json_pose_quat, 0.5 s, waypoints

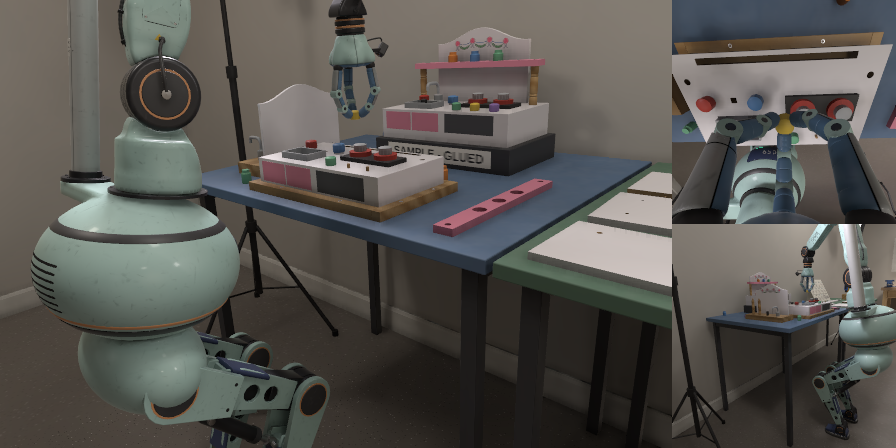R 335 -98 930, 2 2 -100, -54 -84 -2, 15, tips 0 -14 146, 14 8 146, -14 8 146. Base. Camera -453 -860 1060, 65 69 -32, 71 -70 -7
{"arm": {"position": [0.335, -0.098, 0.930], "rotation": [0.010, -0.959, 0.284, -0.005], "gripper": 0.015, "thumb": [0.000, -0.014, 0.146], "index": [0.014, 0.008, 0.146], "middle": [-0.014, 0.008, 0.146]}, "base": [0.000, 0.000, 0.000]}

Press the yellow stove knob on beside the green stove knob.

{"arm": {"position": [0.248, -0.159, 0.880], "rotation": [0.003, -0.928, 0.372, -0.003], "gripper": 0.001, "thumb": [0.000, 0.007, 0.134], "index": [-0.013, -0.006, 0.128], "middle": [0.011, -0.007, 0.127]}}
